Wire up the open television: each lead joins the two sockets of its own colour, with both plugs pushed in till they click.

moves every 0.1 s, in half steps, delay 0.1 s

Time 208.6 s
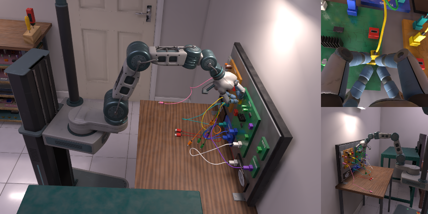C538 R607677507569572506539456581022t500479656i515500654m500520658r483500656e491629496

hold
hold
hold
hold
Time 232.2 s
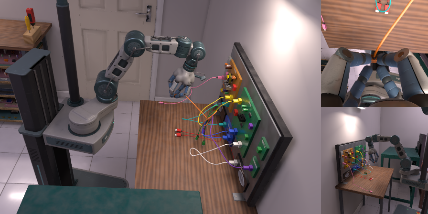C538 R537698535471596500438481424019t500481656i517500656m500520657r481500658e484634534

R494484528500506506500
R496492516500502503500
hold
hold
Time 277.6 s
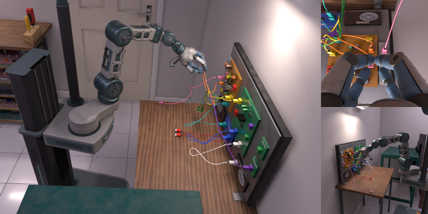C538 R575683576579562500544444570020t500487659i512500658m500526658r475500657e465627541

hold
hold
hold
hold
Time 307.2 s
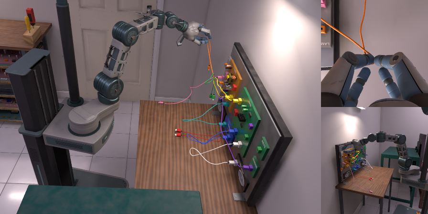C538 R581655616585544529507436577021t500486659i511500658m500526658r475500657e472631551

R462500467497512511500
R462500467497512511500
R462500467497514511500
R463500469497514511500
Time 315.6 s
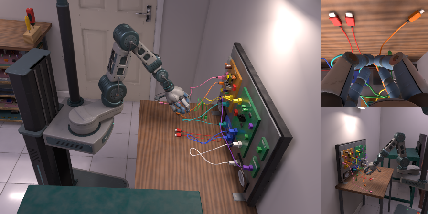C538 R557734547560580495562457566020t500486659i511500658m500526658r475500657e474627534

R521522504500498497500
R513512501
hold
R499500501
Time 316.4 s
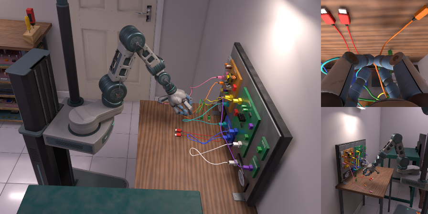C538 R561738548562579495561456566020t500486659i511500658m500526658r475500657e481629537

hold
hold
hold
hold
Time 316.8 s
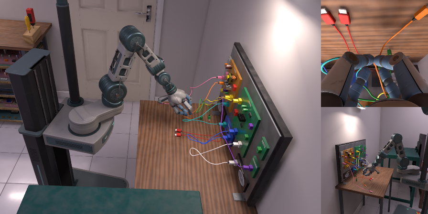C538 R561738548562579495561456566020t500486659i511500658m500526658r475500657e481629537

hold
hold
hold
hold
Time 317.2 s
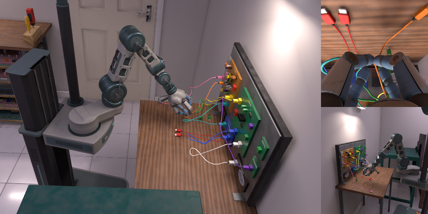C538 R561738548562579495561456566020t500486659i511500658m500526658r475500657e481629537

R490490496
R480480494
R475476491
R475476491
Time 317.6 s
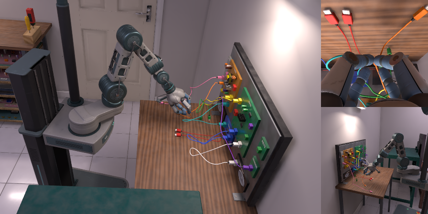C538 R559736548562579495561456566020t500486659i511500658m500526658r475500657e478628536

R477478489
R479478487
R479478484
R482480482
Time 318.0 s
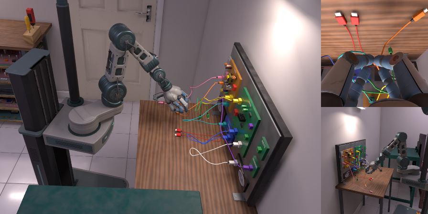C538 R554731545562579495561456566020t500486659i511500658m500526658r475500657e470626532

R486482480e467496490
R492486480
R494492489
R497498494
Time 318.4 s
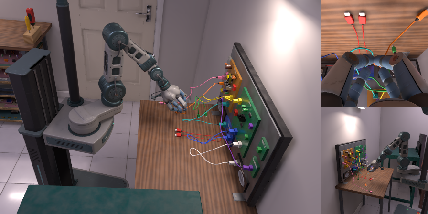C538 R550727541562579495561456566020t500486659i511500658m500526658r475500657e463625529

hold
hold
hold
hold
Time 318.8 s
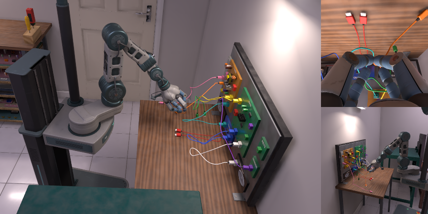C538 R550727541562579495561456566020t500486659i511500658m500526658r475500657e462625528

hold
hold
hold
hold
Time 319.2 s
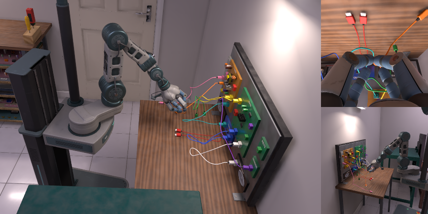C538 R550727541562579495561456566020t500486659i511500658m500526658r475500657e462625528

hold
hold
hold
Rt500500499i502500500
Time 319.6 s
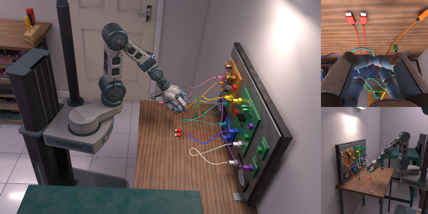C538 R550727541562579495561456566020t500486659i511500658m500526658r475500657e462625528

Rt500489499i510500500
hold
Ri510500500
Ri507500500
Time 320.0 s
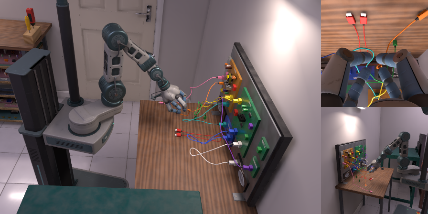C538 R550727541561579495561456566029t500477658i519500658m500526658r475500657e462625528

hold
Ri502500500
hold
hold
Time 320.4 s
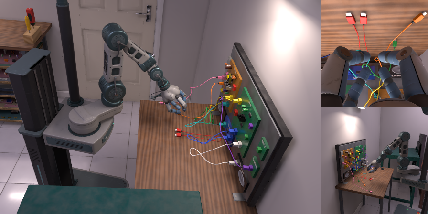C538 R550727541562579495561456566031t500476658i524500658m500526658r475500657e462625528

hold
hold
hold
hold
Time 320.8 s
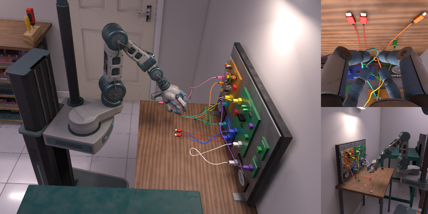C538 R550727541562579495561456566031t500476658i524500658m500526658r475500657e462625528

hold
hold
hold
hold
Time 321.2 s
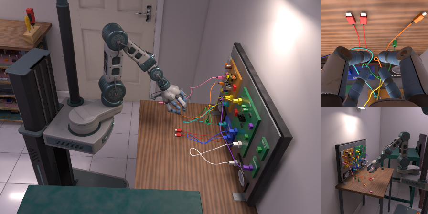C538 R550727541562579495561456566031t500476658i524500658m500526658r475500657e462625528

R494482503
R490462507500500503500
R489448511500500506500
R491444514500500508500
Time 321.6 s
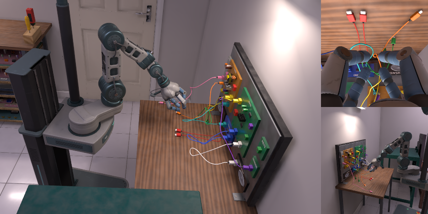C538 R549723542561579495561457566031t500476658i524500658m500526658r475500657e459625527

R497440520501498510500
R501438524500496511500
R506438528501496513500
R511438531501496513500
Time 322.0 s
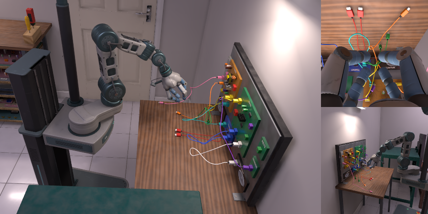C538 R548709546555584497563462567031t500475658i524500658m500526658r475500657e452625524

R513444530501496513500
R513454524500496511500
R507474513
R501490504
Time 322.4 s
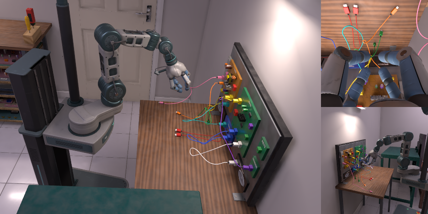C538 R550698552547588498564467569031t500476658i524500658m500526658r475500657e455625525

hold
hold
hold
hold
R507506501500504494500
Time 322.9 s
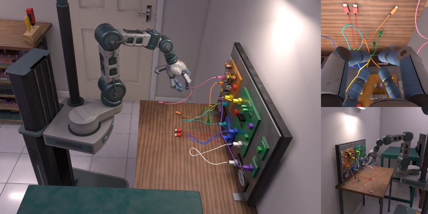C538 R550698552547588498564467569031t500476658i524500658m500526658r475500657e455625525

R514514503499508487500
R518522504497512480500
R523526509496514473500
R525530509493516470500
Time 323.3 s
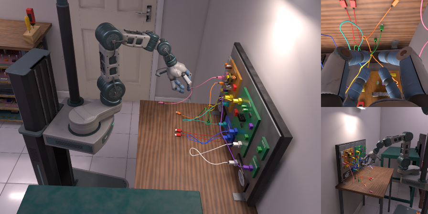C538 R553701553554584495565462566031t500476658i524500658m500526658r475500657e456625528

R527532507494518469500
R530534507494518469500
R531534506494518469500
R531536506493516470500
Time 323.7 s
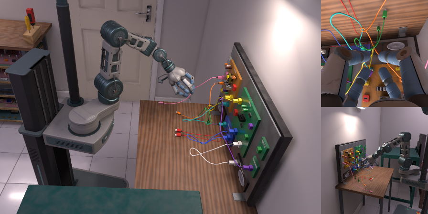C538 R560708554571568483563449559031t500476658i524500658m500526658r475500657e461625537

R533536504492514472500
R531534503493512476500
R530532501494512477500
R527528499494510480500
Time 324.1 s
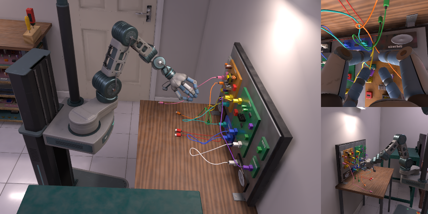C538 R566714555579555473559442555031t500476658i524500658m500526658r475500657e471631551

R524528499494510483500
R524524499494510486500
R521522499496508487500
hold
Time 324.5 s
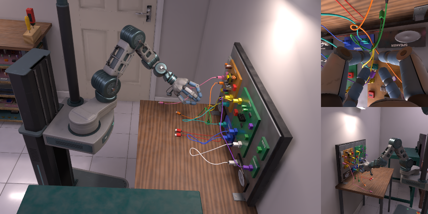C538 R572720554583543464556436553031t500476658i524500658m500526658r475500657e480639562

hold
R499500499
hold
hold
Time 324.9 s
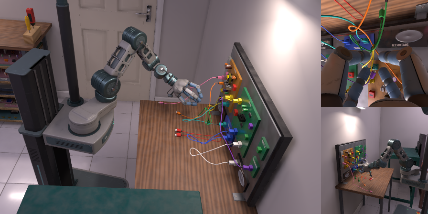C538 R573721554584541463555435553031t500475658i524500658m500526658r475500657e482642565

hold
R503500494507500496500
R507502490516502493500
R511502483525504489500
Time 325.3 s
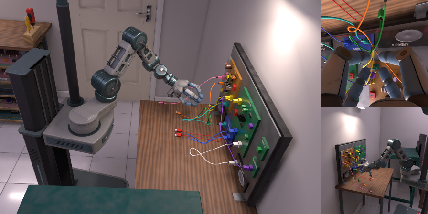C538 R574721554584540465554432551031t500476658i524500658m500526658r475500657e482642564

R513504479531504486500
R514506477534504486500
R517506477534502486500
R520506480533502487500
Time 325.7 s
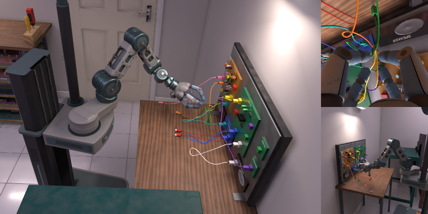C538 R577722550587540471548418532031t500476658i524500658m500526658r475500657e484641561

R520508480528502489500
R520508483520502492500
R518508487516502493500
R517506492510500496500
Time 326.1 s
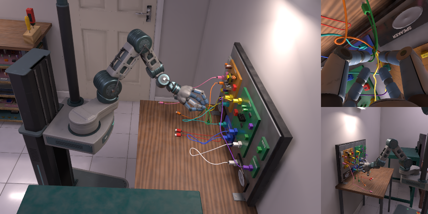C538 R581724546590538477542410516031t500476658i524500658m500526658r475500657e488641557

R516506493507500499500
R510504496
hold
hold
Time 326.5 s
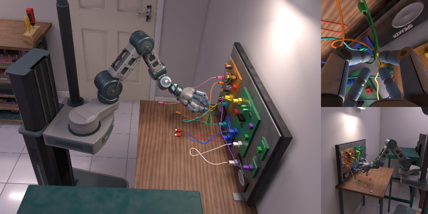C538 R584725545590537478540409511031t500475658i524500658m500526658r475500657e491642555

hold
hold
hold
hold
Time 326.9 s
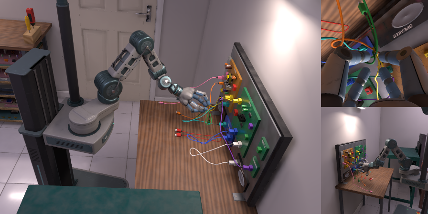C538 R584725545590537478540409512031t500476658i524500658m500526658r475500657e491642555

hold
hold
Rt500515500i490500501
hold
Ri490500500
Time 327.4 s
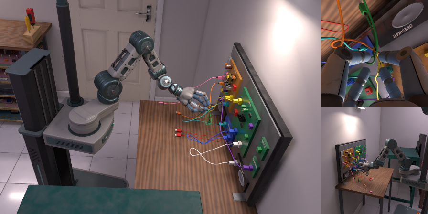C538 R584725545590537478540409512029t500478658i523500658m500526658r475500657e491642555

Ri489500497
hold
hold
hold
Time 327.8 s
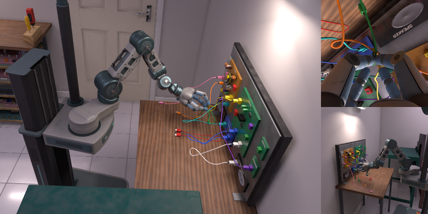C538 R584725545590537478540409512018t500489658i514500659m500526658r475500657e491642555

hold
hold
hold
hold
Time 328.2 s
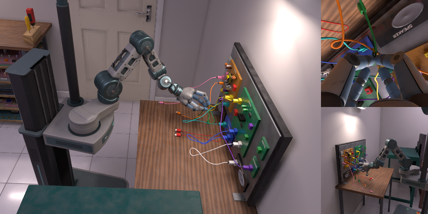C538 R584725545590537478540409512018t500489658i514500659m500526658r475500657e491642555

R496496499
R492492500
R489490503
R489490503
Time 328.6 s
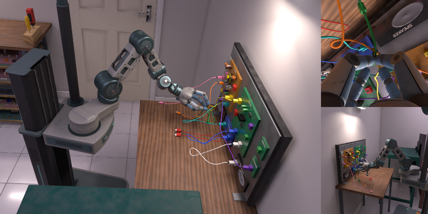C538 R583724545590537478540409512018t500489658i514500659m500526658r475500657e490641555

R489490503
R489490503
R489490503
R490492501
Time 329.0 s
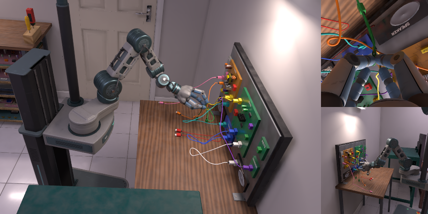C538 R581722546590537478540409512018t500489658i514500659m500526658r475500657e487640555

hold
hold
R500498500
hold
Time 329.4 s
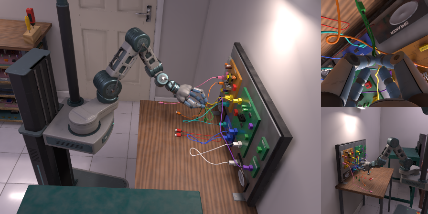C538 R579721546590537478540409512018t500489658i514500659m500526658r475500657e486639555

hold
hold
hold
R500500500
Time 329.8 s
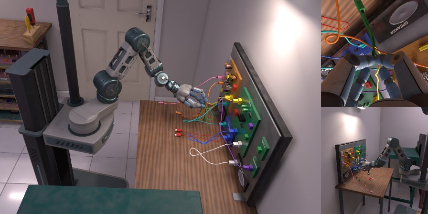C538 R579721546590537478540409512018t500489658i514500659m500526658r475500657e486639555

hold
hold
hold
hold
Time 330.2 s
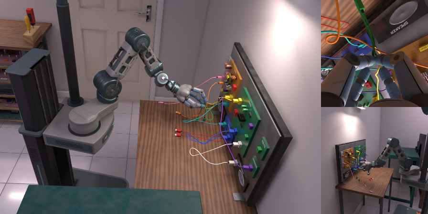C538 R579721546590537478540409512018t500489658i514500659m500526658r475500657e486639555

R487498504497498506500
R475496508493494513500
R462494513490492521500
R455494514489490525500
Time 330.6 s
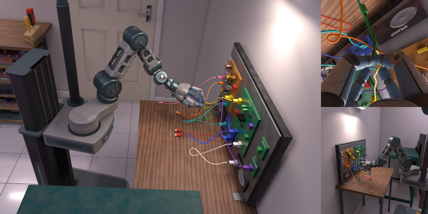C538 R575720547588542479545412516018t500489658i514500659m500526658r475500657e483637554

R452494514489490525500
R453496515489488525500
R456498515490488527500
R458500514490488527500
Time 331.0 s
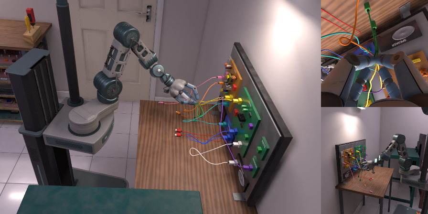C538 R565720551581556482559424527017t500489658i514500659m500526658r475500657e473630548

R458500514491488525500e460486480
R458500514491488525500
R459500513493488524500
R462502510493488524500
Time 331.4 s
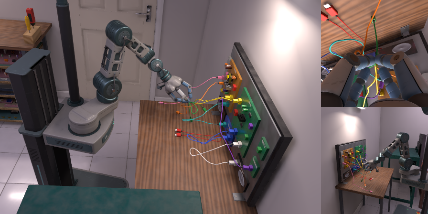C538 R557720553572567484568436536017t500489658i514500659m500526658r475500657e465627543

R462504510493488524500
R460504511493488524500
R462506510494486525500
R465506510496486524500
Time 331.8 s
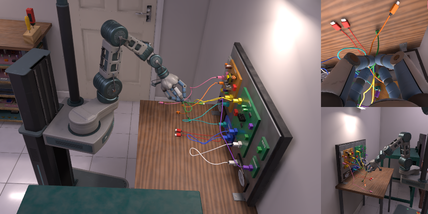C538 R547721556560579487574452547017t500489658i514500659m500526658r475500657e461626539

R469504508494490520500
R475502508496492516500
R484502504499494510500
hold
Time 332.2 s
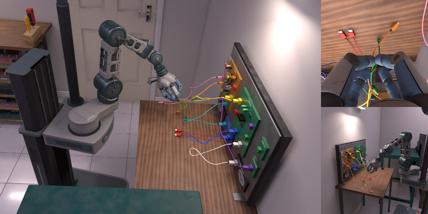C538 R541722558550586488576464554017t500489658i514500659m500526658r475500657e459625537

hold
hold
hold
hold
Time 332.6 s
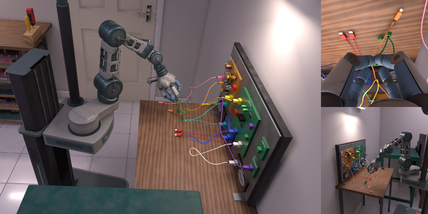C538 R541722558549586489576464555017t500489658i514500659m500526658r475500657e459625536

hold
hold
hold
hold
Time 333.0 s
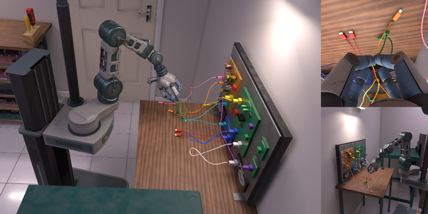C538 R541722558549586489576464555017t500489658i514500659m500526658r475500657e459625536

hold
hold
hold
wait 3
R501484507500500503500
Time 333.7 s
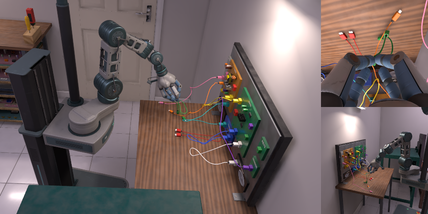C538 R541722558549586489576464555017t500489658i514500659m500526658r475500657e459625536

R500468514500500506500
R499458516501502507500
R497454514501502507500
R497450511501502507500
